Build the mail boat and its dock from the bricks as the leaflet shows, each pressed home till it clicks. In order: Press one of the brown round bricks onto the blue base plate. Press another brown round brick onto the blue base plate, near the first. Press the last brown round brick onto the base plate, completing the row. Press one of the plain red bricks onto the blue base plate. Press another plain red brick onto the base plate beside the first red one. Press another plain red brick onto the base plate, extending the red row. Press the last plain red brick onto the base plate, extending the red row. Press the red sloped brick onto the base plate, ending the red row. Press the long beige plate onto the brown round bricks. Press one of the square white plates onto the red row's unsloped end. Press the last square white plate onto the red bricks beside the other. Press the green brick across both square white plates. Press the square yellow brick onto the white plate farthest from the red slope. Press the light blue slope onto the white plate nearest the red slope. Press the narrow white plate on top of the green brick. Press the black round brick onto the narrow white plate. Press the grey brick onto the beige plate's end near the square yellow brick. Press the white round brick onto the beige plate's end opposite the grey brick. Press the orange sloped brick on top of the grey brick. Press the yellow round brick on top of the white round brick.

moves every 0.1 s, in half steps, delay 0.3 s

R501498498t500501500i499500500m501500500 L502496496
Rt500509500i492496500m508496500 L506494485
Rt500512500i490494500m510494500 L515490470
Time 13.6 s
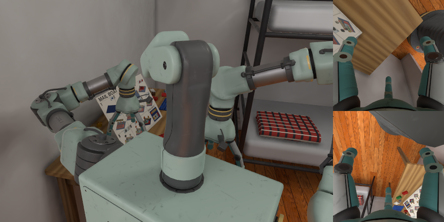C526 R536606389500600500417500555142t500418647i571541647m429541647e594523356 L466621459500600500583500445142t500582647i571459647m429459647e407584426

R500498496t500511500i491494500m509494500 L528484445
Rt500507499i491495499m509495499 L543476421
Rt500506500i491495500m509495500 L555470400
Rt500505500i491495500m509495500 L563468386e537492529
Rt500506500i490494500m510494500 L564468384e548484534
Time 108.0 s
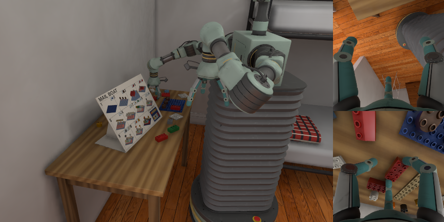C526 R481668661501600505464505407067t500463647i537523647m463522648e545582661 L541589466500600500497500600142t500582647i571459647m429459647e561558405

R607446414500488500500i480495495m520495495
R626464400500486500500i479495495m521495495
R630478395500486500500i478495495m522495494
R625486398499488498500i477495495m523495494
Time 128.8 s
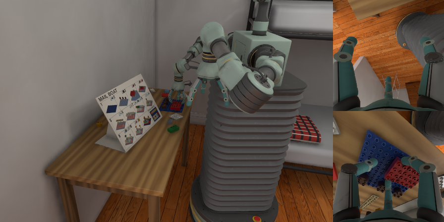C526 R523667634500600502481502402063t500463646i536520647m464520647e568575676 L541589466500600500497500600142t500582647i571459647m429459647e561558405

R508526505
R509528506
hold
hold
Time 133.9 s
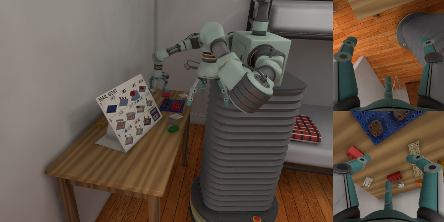C526 R484654657494600501404494474090t500447647i546526647m454526647e555571670 L541589466500600500497500600142t500582647i571459647m429459647e561558405

R453524526499542505500
R472526515500526504500
R490520506
R498510504
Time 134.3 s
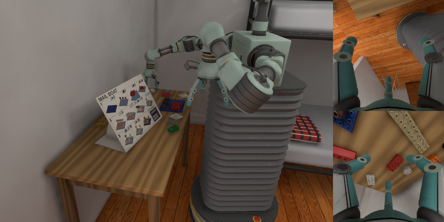C526 R470655664492600501401492513090t500447647i546526647m454526647e543574661 L541589466500600500497500600142t500582647i571459647m429459647e561558405

hold
hold
hold
R502514499
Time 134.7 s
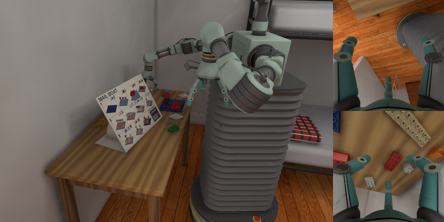C526 R467659666490600502403490521090t500447647i546526647m454526647e540577657 L541589466500600500497500600142t500582647i571459647m429459647e561558405

R503534501500498500500
R503548501
R504550500
R503542498
R503532498
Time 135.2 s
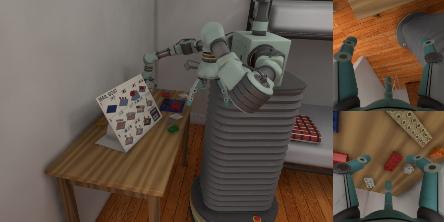C526 R467661666490599502403490521090t500447647i546526647m454526647e539578656 L541589466500600500497500600142t500582647i571459647m429459647e561558405

R503520498
hold
hold
Rt500504500i496498500m504498500
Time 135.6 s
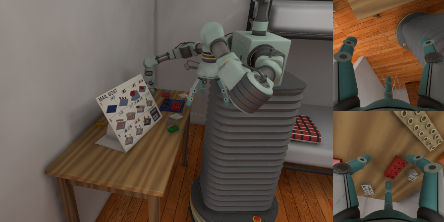C526 R467668666490600502403490520090t500447647i546526647m454526647e538583652 L541589466500600500497500600142t500582647i571459647m429459647e561558405

Rt500512500i490494500m510494500
Rt500512500i490494500m510494500
Rt500511500i490494500m510495500
Rt500504499i493496499m507496499
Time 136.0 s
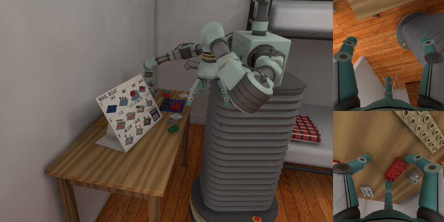C526 R467670666490600502403490520088t500448647i545526647m455526647e537584652 L541589466500600500497500600142t500582647i571459647m429459647e561558405

Rt500510497i482491495m518491495
Rt500517494i472486489m528485489
Rt500517495i470486489m530486489
Rt500507498i474491492m526492492
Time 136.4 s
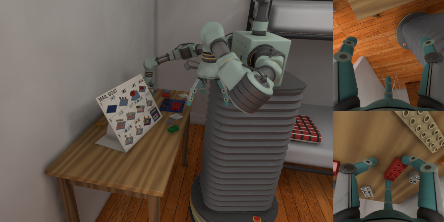C526 R467670666490599502403490520067t500461646i538520647m462520647e537584652 L541589466500600500497500600142t500582647i571459647m429459647e561558405

Rt500487505i495507502m505507502
Ri494509502m505509502
Ri493510502m506510502
R502498499m508505500
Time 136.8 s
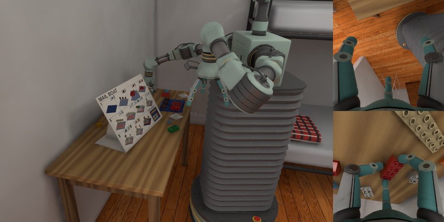C526 R467670666490600502403490520049t500478641i537511645m463510645e537584652 L541589466500600500497500600142t500582647i571459647m429459647e561558405

Ri491503499m510503499
Ri490501499m511502499
Ri489500498m512500498
Ri488498498m513499498
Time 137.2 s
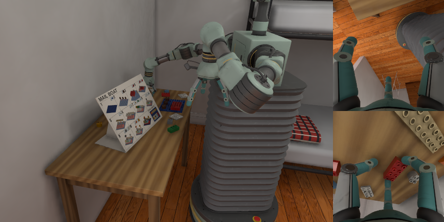C526 R467670666490599502403490520065t500464646i537521648m462520648e537584652 L541589466500600500497500600142t500582647i571459647m429459647e561558405

Ri487497498m514498498
R504486500i486497497m514497497
R508466498500496500500i485496497m515496497
R519444493499486498500i484496496m516496496e521458534
R542428484499468498500i483496496m517495496
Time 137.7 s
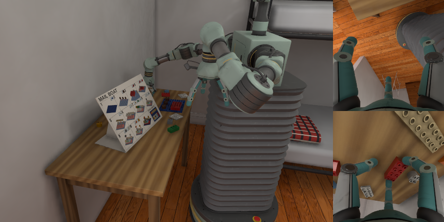C526 R467670666490599502403490520066t500464646i537522648m463522648e537584652 L541589466500600500497500600142t500582647i571459647m429459647e561558405

R564430475501450497500i482496496m518495496
R585444467501436497500i481496496m519496496
R595464463501428497500i480495496m520496496
R600478460500424496500i479495495m521495495
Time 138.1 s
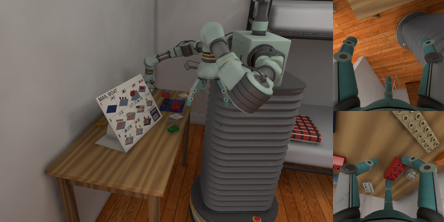C526 R469664665491600501401490514065t500464646i537520647m463521647e540579657 L541589466500600500497500600142t500582647i571459647m429459647e561558405

R600486460500422496500m522495495
R602490459498420497500i478495494
R602492459498420497500i477495494m523495494
R602494459497420499500i476495494m524495494
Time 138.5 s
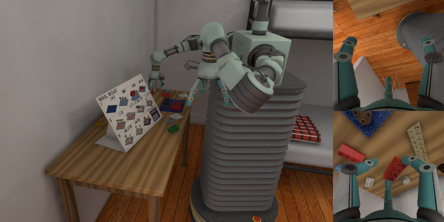C526 R482657660492600499403492478064t500464646i537520647m463520647e553573669 L541589466500600500497500600142t500582647i571459647m429459647e561558405

R600494460497420499500i475496494m525495493
R600494460497422499500m526495493
R598496461497422499500i474496493m527495493
R596500462497424502500i473496493
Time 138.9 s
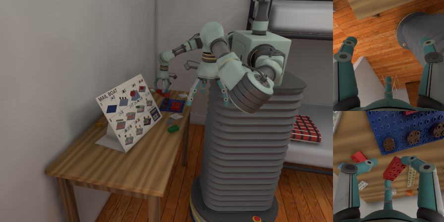C526 R498656654494600496421493439064t500464646i537519647m463519647e565571675 L541589466500600500497500600142t500582647i571459647m429459647e561558405

R589508465497430502500i472496493m528495492
R576516470497442502500i471496492m529495492
R558524476498456501500m530495491
R537528484497472499500i470495492m531495491
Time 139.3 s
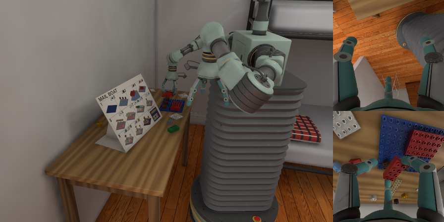C526 R513655647497600492453492412063t500464646i537519647m463519647e574569680 L541589466500600500497500600142t500582647i571459647m429459647e561558405

R521524492i469495491
R510516497i468495491m532494490
R503508498500498500500m533494490
R502502499i467495490
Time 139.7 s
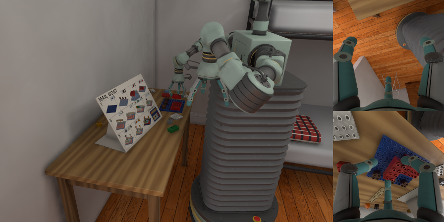C526 R524659643498600491480490403063t500464646i537519647m463519647e580569681 L541589466500600500497500600142t500582647i571459647m429459647e561558405

Ri466495490m534494489
Rm535494489
R502498499i465495489m536494488
Ri464495489
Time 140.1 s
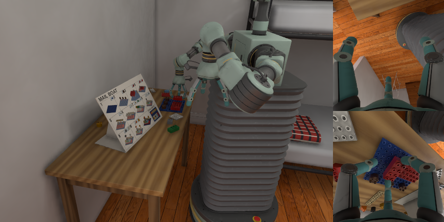C526 R525661643499599490482490402063t500464646i536519647m463519647e579570681 L541589466500600500497500600142t500582647i571459647m429459647e561558405

Rm537494487
Ri463495488m538494487
R502498499i462495487
R502506496497500502500i461495487m539494486
R501516495493500504500
R501524495i460494486m540493485
R501526495m541493485
R501520495i459494485
R501514495i458494485m542493484
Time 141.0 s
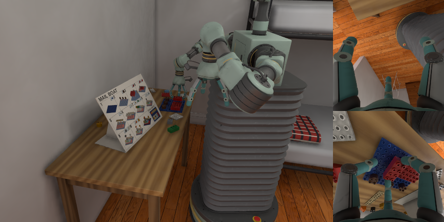C526 R525662643498599489482488402063t500464646i536519647m464519647e579570681 L541589466500600500497500600142t500582647i571459647m429459647e561558405

R501508495i458494484
R501506497i457494484m543493483
R502504499i456494483
Rm544493482
